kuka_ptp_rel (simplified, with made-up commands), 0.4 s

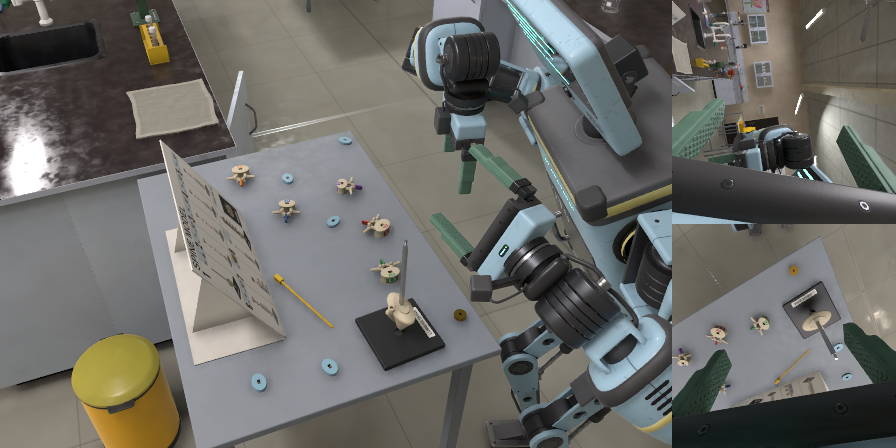R joints 137 4 -65 89 114 -115 95, 365 28 377, 0 0 -100, 0 100 0, 110. L joints 109 86 -49 118 -19 29 29, 432 269 527, 48 -85 20, -34 3 94, 110. Torso joints 423. Base. Camera 633 898 1057, -5 -74 -67, -100 8 -2

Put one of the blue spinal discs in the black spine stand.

R: PTP_REL {A1 0.50, A2 0.19, A3 -0.55, A4 -0.04, A5 0.42, A6 0.45, A7 -0.25}
L: PTP_REL {A1 10.65, A2 -3.45, A3 -10.72, A4 1.28, A5 -20.25, A6 16.83, A7 8.82}
